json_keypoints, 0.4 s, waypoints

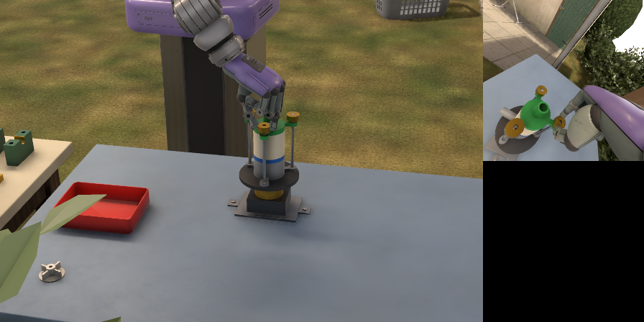R 605 408 1006, 0 -1 -100, -4 100 -1, 2, tips 15 32 122, 15 65 123, 7 33 76, -9 29 70, -16 30 59. Base. Camera 1735 777 1561, -83 -30 -47, -33 94 -2
{"arm": {"points": [604.8, 409.3, 1125.6, 605.8, 397.5, 1005.7, 605.0, 419.4, 1005.5], "thumb": [14.7, 32.0, 122.0], "index": [15.3, 65.2, 122.5], "middle": [6.8, 32.7, 76.3], "ring": [-8.5, 28.5, 69.6], "little": [-16.2, 30.3, 59.3]}, "base": [0.0, 0.0, 0.000]}

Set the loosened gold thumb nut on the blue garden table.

{"arm": {"points": [605.3, 409.0, 1128.4, 613.5, 403.3, 1008.4, 597.1, 414.8, 1008.4], "thumb": [17.8, 54.9, 112.8], "index": [18.3, 44.3, 116.6], "middle": [6.8, 32.2, 71.0], "ring": [-8.5, 28.1, 63.7], "little": [-16.4, 31.2, 56.9]}, "base": [0.1, -0.1, 0.000]}
